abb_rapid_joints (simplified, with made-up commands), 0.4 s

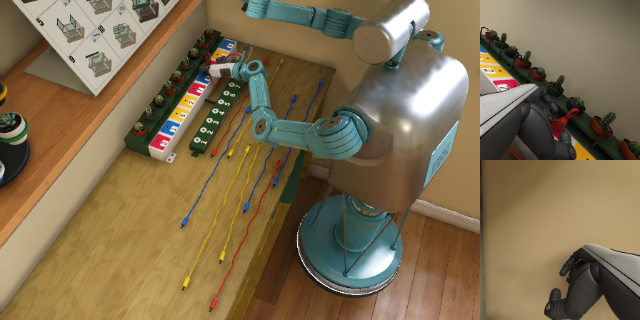R joints 94 -4 -62 45 -2 -100 118, 753 -150 1038, 62 -16 -77, 13 -94 30, 16, tips 16 24 107, 17 66 108, 6 43 74. L joints 61 1 -53 60 -30 -63 157, 761 65 877, 87 -36 -33, -37 -93 5, 25, tips 15 -20 107, 16 -76 107, 6 -43 72. Torso joints 222. Base. Camera -189 966 2035, 39 -44 -81, -75 -66 0
T_ROB_R: MoveAbsJ [94.1,-3.8,-62.5,45.2,-1.7,-99.7,118.2], v10, fine, tool0;
T_ROB_R: g_MoveTo 16.2;
T_ROB_R: Set_thumb [16.2,23.8,106.9];
T_ROB_R: Set_index [17.4,66.5,107.8];
T_ROB_R: Set_middle [6.4,43.3,74.2];
T_ROB_L: MoveAbsJ [61.4,0.6,-53.5,60.2,-30.4,-62.9,157.1], v10, fine, tool0;
T_ROB_L: g_MoveTo 24.7;
T_ROB_L: Set_thumb [15.4,-19.8,107.3];
T_ROB_L: Set_index [16.1,-76.0,107.5];
T_ROB_L: Set_middle [6.1,-43.1,72.3];
Set_torso [222.4];
Set_base [0.0,0.0,0.0];

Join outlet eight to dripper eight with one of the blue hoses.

T_ROB_R: MoveAbsJ [94.9,-2.1,-67.3,48.5,3.2,-101.0,114.9], v50, fine, tool0;
T_ROB_R: g_MoveTo 11.0;
T_ROB_R: Set_thumb [17.2,29.7,104.7];
T_ROB_R: Set_index [18.2,60.7,105.7];
T_ROB_R: Set_middle [6.4,43.1,73.5];
T_ROB_L: MoveAbsJ [62.7,7.3,-52.8,78.8,-20.8,-74.6,141.9], v200, fine, tool0;
T_ROB_L: g_MoveTo 27.4;
T_ROB_L: Set_thumb [16.0,-17.2,106.3];
T_ROB_L: Set_index [16.2,-76.5,107.5];
T_ROB_L: Set_middle [6.1,-43.6,75.4];
Set_base [0.0,0.2,0.0];
